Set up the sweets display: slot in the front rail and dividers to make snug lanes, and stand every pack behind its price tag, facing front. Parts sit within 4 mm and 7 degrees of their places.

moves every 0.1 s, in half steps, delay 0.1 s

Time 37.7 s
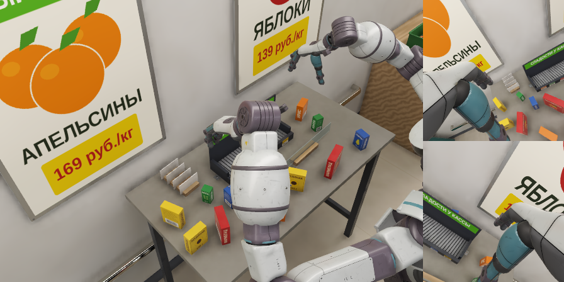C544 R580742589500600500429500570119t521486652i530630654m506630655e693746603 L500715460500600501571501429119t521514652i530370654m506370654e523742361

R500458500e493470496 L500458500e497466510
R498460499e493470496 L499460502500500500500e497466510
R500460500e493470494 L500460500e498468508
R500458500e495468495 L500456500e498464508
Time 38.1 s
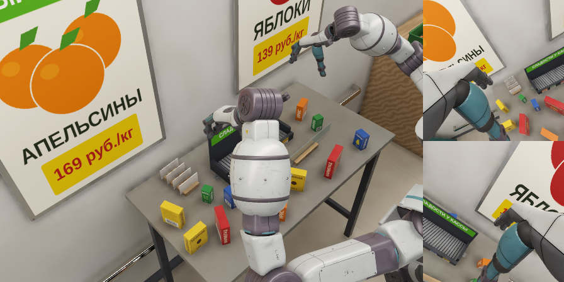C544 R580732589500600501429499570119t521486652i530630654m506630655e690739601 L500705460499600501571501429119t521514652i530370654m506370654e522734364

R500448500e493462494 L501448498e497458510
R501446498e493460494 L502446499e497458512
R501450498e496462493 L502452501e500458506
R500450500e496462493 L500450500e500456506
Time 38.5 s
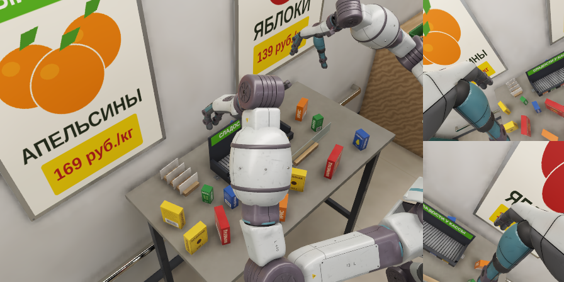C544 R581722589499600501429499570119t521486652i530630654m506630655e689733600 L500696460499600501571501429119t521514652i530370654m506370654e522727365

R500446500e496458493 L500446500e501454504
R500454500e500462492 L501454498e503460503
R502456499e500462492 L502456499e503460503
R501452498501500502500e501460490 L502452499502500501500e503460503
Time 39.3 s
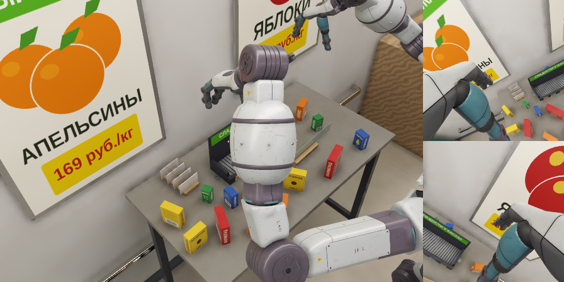C544 R581703589499600501429498570119t521486652i530630654m506630655e689717597 L501676460499600502570502429119t521514652i530370654m506370654e523710367

R500454500e500458484 L499454502e508456502
R500460500e501462482 L499458502e510458503
R500470500e503468480 L498468501e511464499
R498478501499500498500e506470479 L498476501e514466495
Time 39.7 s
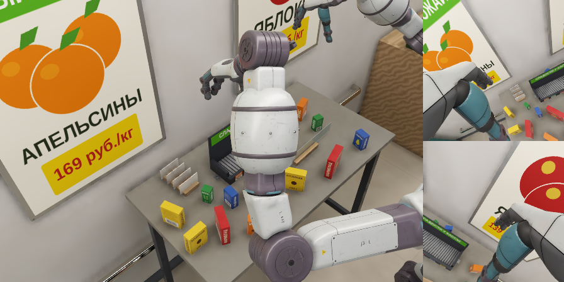C544 R581695589499600501429498570119t521486652i530630654m506630655e689709594 L501668460500600502571502429119t521514652i530370654m506370654e524702368

R497492503e501486482 L495488503498500499500e510480503
R495504505e493506488 L495500505498500499500e501496511
R497510505498500499500e491516496 L494508507e496508514
hold
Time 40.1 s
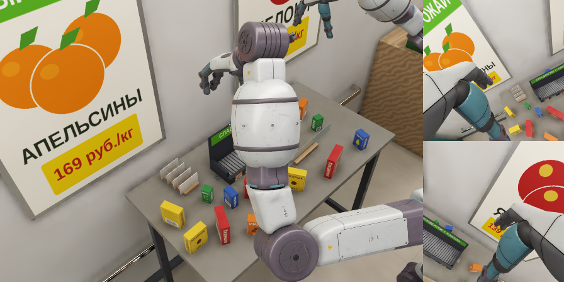C544 R581692589500600500429500570119t521486652i530630654m506630655e689706590 L500665460500600501571501429119t521514652i530370654m506370654e526698368

hold
R503490497502500501500
R503494495
L503496497500500500500
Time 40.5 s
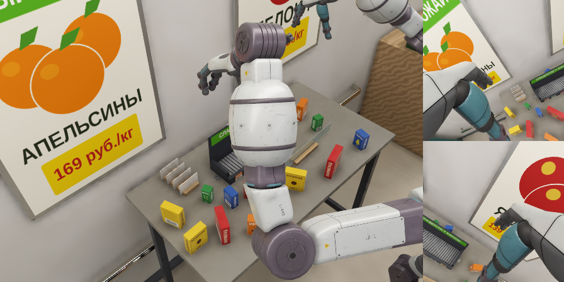C544 R580693590500600500429500570119t521486652i530630654m506630655e688707590 L500666461500600501571501429119t521514652i530370654m506370654e526699369

B501503500
L498500501 B503508499
B505514497
B506520496
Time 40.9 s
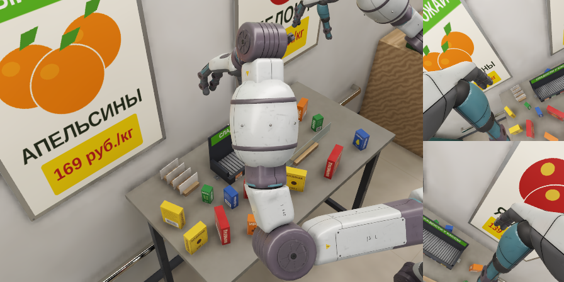C544 R580693589500600500429500571119t521486652i530630654m506630655e687707589 L499665461500600501570501429119t521514652i530370654m506370654e525699368

B508525496
B509529496
B510533495
B511536494
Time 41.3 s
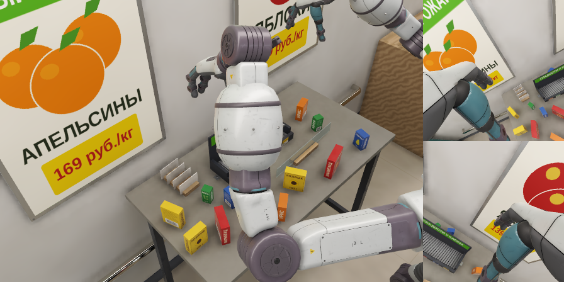C544 R572693586500600500430500571119t521486652i530630654m506630655e680707585 L490665458500600501570501428119t521514652i530370654m506370654e515698366

B512538493
B513538493
B513539493
B513539494
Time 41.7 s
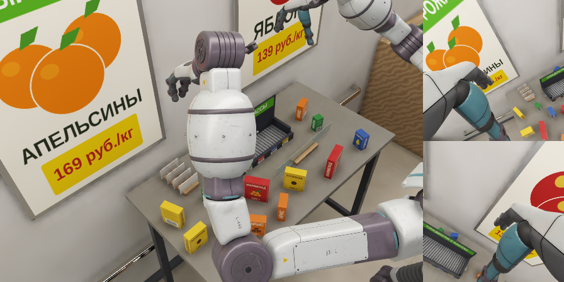C544 R561693581500600500431500573119t521486652i530630654m506630655e669707578 L477666454500600501568501427119t521514652i530370654m506370654e500699362

B512538494
B511535494
B510532494
B509528495
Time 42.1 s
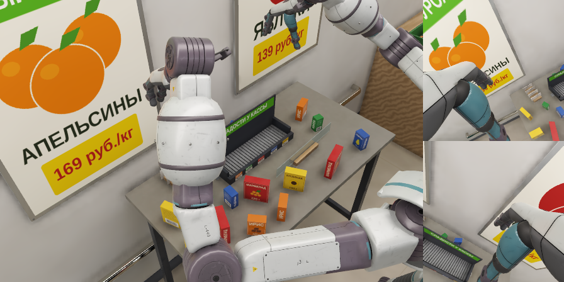C544 R549693575500600500432500574119t521486652i530630654m506630655e657707571 L462666451500600501567501426119t521514652i530370654m506370654e485698358

B508523496
B506518497
B504513498
B502508499
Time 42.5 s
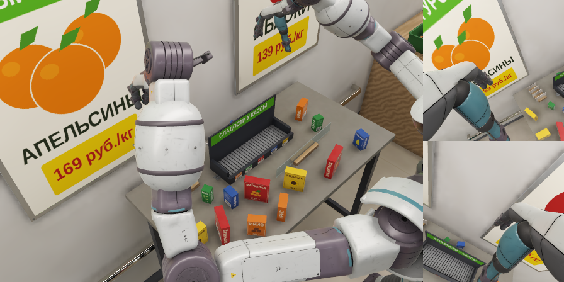C544 R541693572500600500433500575119t521486652i530630654m506630655e650707566 L453666448500600501566501425119t521514652i530370654m506370654e475698355

hold
hold
hold
hold
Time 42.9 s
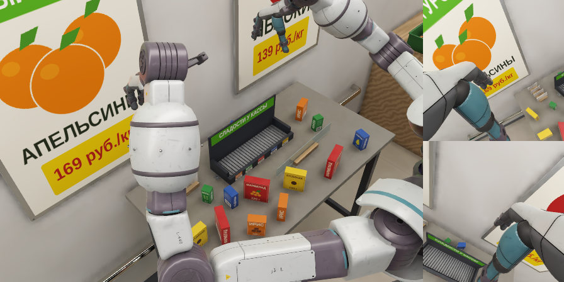C544 R540693572500600500434500575119t521486652i530630654m506630655e648707565 L452666448500600501566501425119t521514652i530370654m506370654e473698355

hold
hold
hold
hold
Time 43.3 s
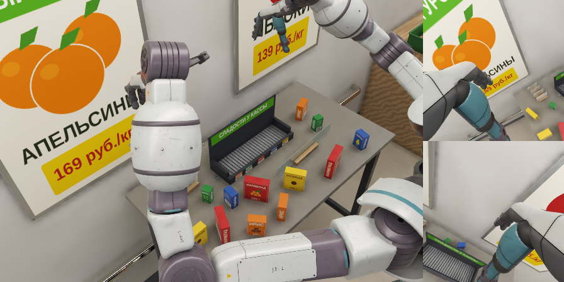C544 R540693572500600500434500575119t521486652i530630654m506630655e648707565 L452666448500600501566501425119t521514652i530370654m506370654e473699355

hold
hold
hold
hold
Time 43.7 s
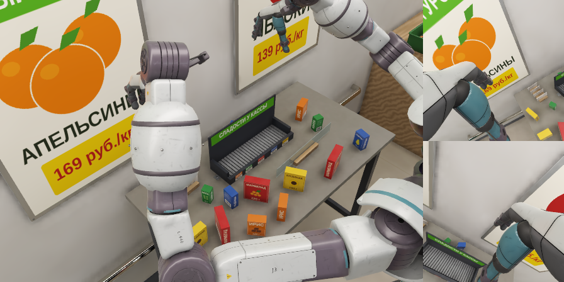C544 R540693572500600500434500575119t521486652i530630654m506630655e648707565 L452665448500600501566501425119t521514652i530370654m506370654e473698355

Ri502500500m501500500
Ri503500500m502500500
Ri503500500m503500500
hold
hold
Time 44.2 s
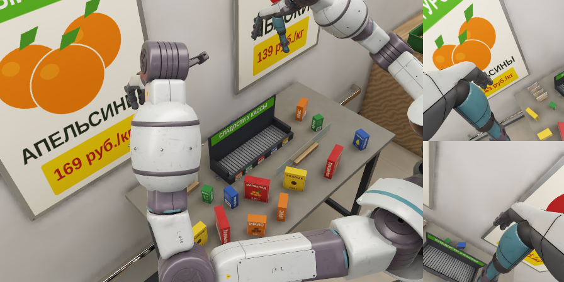C544 R540693572500600500434500575119t521486652i533629654m508630655e648707565 L452665448500600501566501425119t521514652i530370654m506370654e473698355

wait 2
R509502498t500501500i500496501m500499500e514496502
R517512496t500504501i500493501m500495500e534492505
R533550494t500507501i500490501m500492500e562510508
R544594491500498500500t500510501i500490500m500490500e579546508
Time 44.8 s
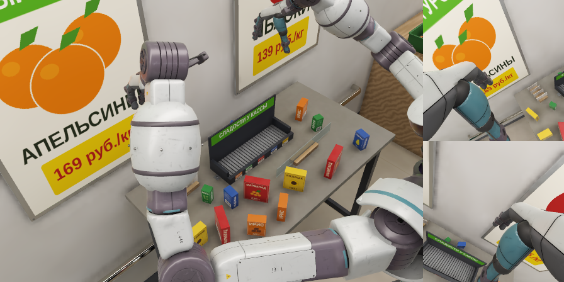C544 R542694571500600500434500575116t521489652i533623655m509627654e654707566 L452665448500600501566501425119t521514652i530370654m506370654e473698354

R552626491499498502500t500511501i501490500m500489500e590574505
R552634491499498502500t500511500i501490500m500489500e591580499
R551638488499498502500t500511500i500490500m500489500e593574493
R549638486t500511500i500489500m500489500
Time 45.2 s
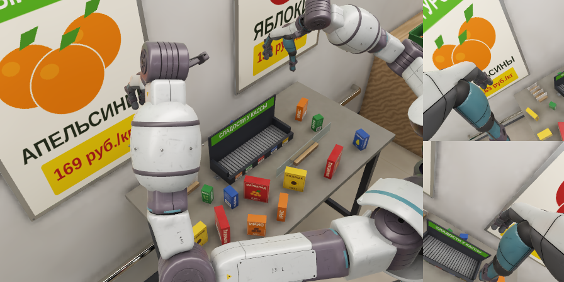C544 R552719569499600501433499574089t522503654i534610655m509613654e672722566 L452666448500600501566501425119t521514652i530370654m506370654e473698355

R552638484500498500500t500510500i500489500m500489500
R551638486t500510500i500489500m500489500
R551638486500498500500t500509500i500489500m500489500e591550474
R551638488t500510500i500489500m500489500e590542472
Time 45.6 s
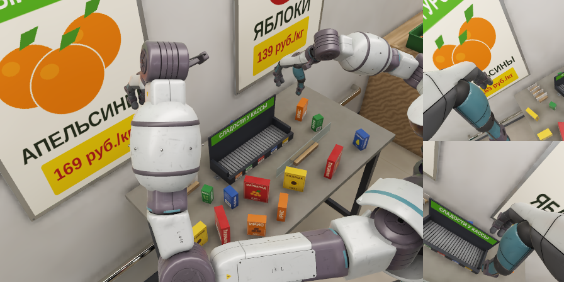C544 R561743567499600502432498573066t522514653i534598655m509601655e686732563 L452665448500600501566501425119t521514652i530370654m506370654e473698355

R551638488499498502500t500509500i500489500m500489500e589538469
R549640486t500510500i500494500m500489500e583538468
R549640486499498502500t500510500i500494500m500495500e577532466
R549636486t500510500m500495500e571526465
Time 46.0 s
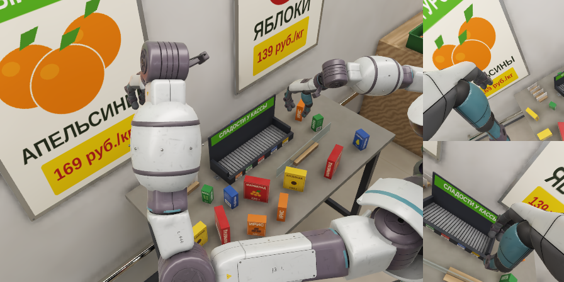C544 R571772564498600502431498572041t522525654i534585655m509587655e703740558 L452666448500600501566501425119t521514652i530370654m506370654e472699355

R547634487500498500500t500503499i500496499m500497499e562524467
R542620488t501512497i499492498m500491498
R531592494t500502500i500499500m500498500e536528474
R517560496499500502500t500505499i500498500m500499500
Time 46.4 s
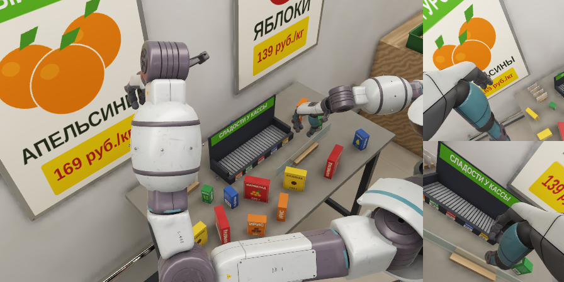C544 R581798561498600502430497571025t522534653i534579654m509581654e716745551 L452665448500600501566501425119t521514652i530370654m506370654e473698355

R507530498t499496501i500504501m500503501
hold
hold
hold
